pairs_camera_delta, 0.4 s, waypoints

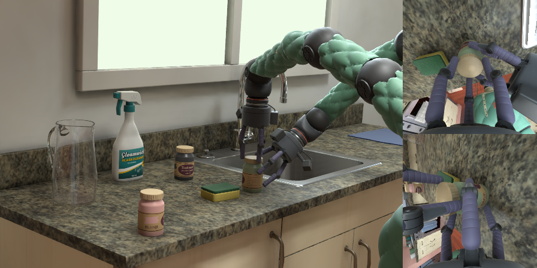R 167 116 1965, -74 65 -17, -5 21 98, 69. L 152 64 1948, -5 98 17, 62 -11 78, 51. Camera 511, 5 -98 -18

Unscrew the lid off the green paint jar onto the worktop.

R: position x=+0 y=+1 z=+1 rotation rx=+0.1 ry=+1.0 rz=+0.0 grip=-10 | L: position x=+0 y=-1 z=+1 rotation rx=+2.4 ry=-45.4 rz=-7.9 grip=-9
